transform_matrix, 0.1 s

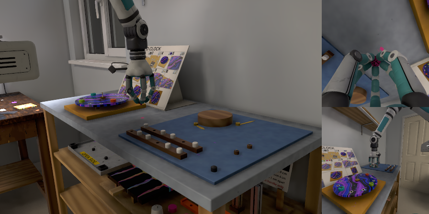R 564 129 80, 0 -1 -100, 100 0 0, 19, tips 0 -16 146, 16 -5 146, 11 14 146, -10 14 146, -16 -5 146. Base. Camera 19 -708 295, 59 77 -24, 79 -61 -4
matrix: 0.000 1.000 -0.003 0.564 1.000 0.000 -0.011 0.129 -0.011 -0.003 -1.000 0.080; gripper: 0.019; thumb: 0.000 -0.016 0.146; index: 0.016 -0.005 0.146; middle: 0.011 0.014 0.146; ring: -0.010 0.014 0.146; little: -0.016 -0.005 0.146
base: 0.000 0.000 0.000

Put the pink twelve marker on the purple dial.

matrix: -0.001 1.000 -0.001 0.581 1.000 0.001 -0.003 0.192 -0.003 -0.001 -1.000 0.083; gripper: 0.004; thumb: 0.000 -0.008 0.141; index: 0.005 -0.002 0.140; middle: 0.003 0.004 0.140; ring: -0.003 0.005 0.140; little: -0.003 -0.001 0.139
